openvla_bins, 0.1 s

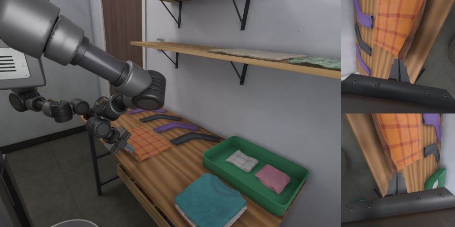R -183 166 837, 44 55 71, 61 -77 21, 2. L -345 81 1011, 44 55 71, -61 76 -22, 2. Base. Camera 585, 5 -91 -41

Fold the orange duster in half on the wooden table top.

135 123 133 123 125 133 0 135 123 132 122 125 133 0 128 128 128
